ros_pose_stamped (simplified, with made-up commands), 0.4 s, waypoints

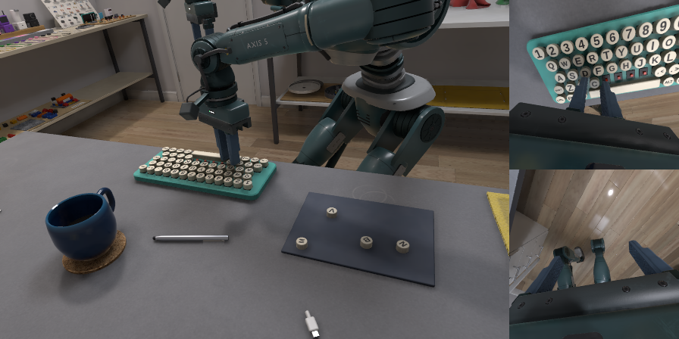R 382 -166 186, 0 0 -100, 0 -100 0, 110. L 470 193 43, 0 0 -100, 31 -95 0, 22. Base. Camera 647 794 385, -30 -80 -52, -91 41 -10
right_pose: {position: {x: 0.3822, y: -0.1663, z: 0.1862}, orientation: {x: -1.000, y: 0.001, z: 0.000, w: 0.000}}
right_gripper: {position: 0.1100}
left_pose: {position: {x: 0.4700, y: 0.1930, z: 0.0432}, orientation: {x: 0.988, y: 0.155, z: 0.001, w: 0.001}}
left_gripper: {position: 0.0222}
base: {forward: 0.0000, left: 0.0000, turn_left: 0.000}

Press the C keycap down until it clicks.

right_pose: {position: {x: 0.3822, y: -0.1664, z: 0.1862}, orientation: {x: -1.000, y: 0.001, z: 0.000, w: 0.000}}
left_pose: {position: {x: 0.4700, y: 0.1930, z: 0.0452}, orientation: {x: 0.988, y: 0.155, z: 0.001, w: 0.001}}
base: {forward: -0.0006, left: 0.0002, turn_left: 0.000}
